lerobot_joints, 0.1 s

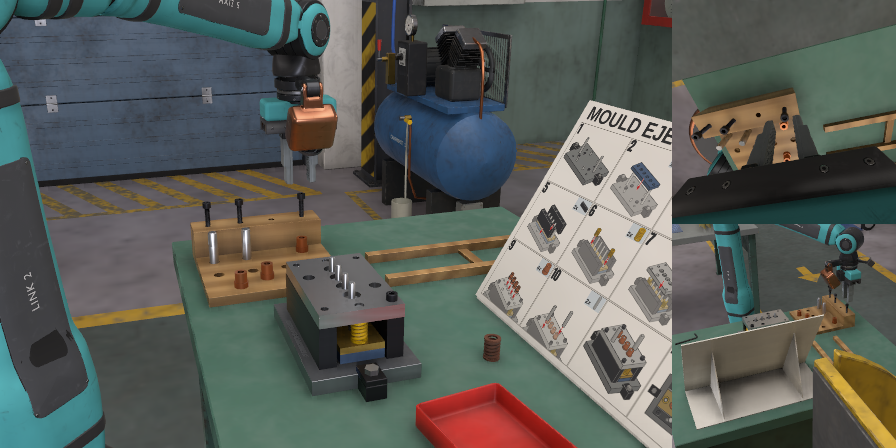R joints -43 -11 114 0 76 132, 413 324 124, 0 0 -100, 100 2 0, 25. Camera 170 -744 431, 26 91 -34, 96 -27 -1
{"j1.pos": -42.6, "j2.pos": -10.8, "j3.pos": 114.3, "j4.pos": -0.1, "j5.pos": 76.2, "j6.pos": 131.7, "grip.pos": 23}

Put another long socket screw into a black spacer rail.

{"j1.pos": -42.5, "j2.pos": -10.5, "j3.pos": 115.9, "j4.pos": 0.0, "j5.pos": 74.2, "j6.pos": 131.6, "grip.pos": 23}
